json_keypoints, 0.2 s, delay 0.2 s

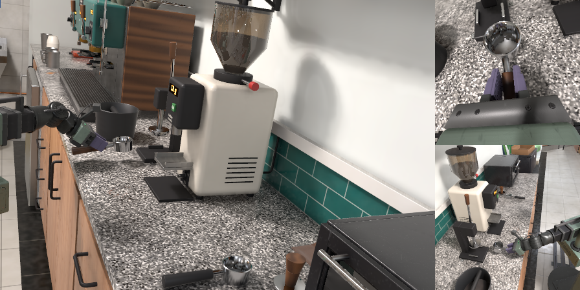R 50 596 65, 40 74 -54, 88 -48 0, 23. Base. Camera 1190 -356 583, -54 78 -30, 78 60 15
{"arm": {"points": [1.8, 506.9, 129.4, 30.9, 605.9, 64.5, 68.8, 585.5, 64.6]}, "base": [0.0, 0.0, 0.000]}

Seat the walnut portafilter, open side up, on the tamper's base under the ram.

{"arm": {"points": [1.7, 505.8, 130.3, 41.4, 599.9, 66.4, 59.0, 590.3, 66.4]}, "base": [-30.0, 16.2, 0.000]}
